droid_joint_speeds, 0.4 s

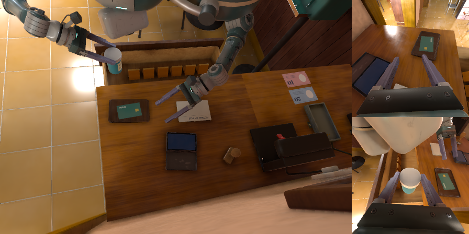R joints 20 46 -41 129 -86 69 -53, 180 -8 1008, -25 80 -55, 95 30 0, 58. L joints -29 56 9 114 99 -41 122, 319 221 953, 54 -63 -55, -76 -66 0, 64. Torso joints 629. Camera 630 211 1667, -39 7 -92, -21 96 17

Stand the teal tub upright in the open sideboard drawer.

[-0.32, -0.13, -0.22, -0.45, -0.21, -0.20, -0.62, 0.35, 0.00, 0.00, 0.00, 0.00, 0.00, 0.00, 0.00, 0.20, 0.000]
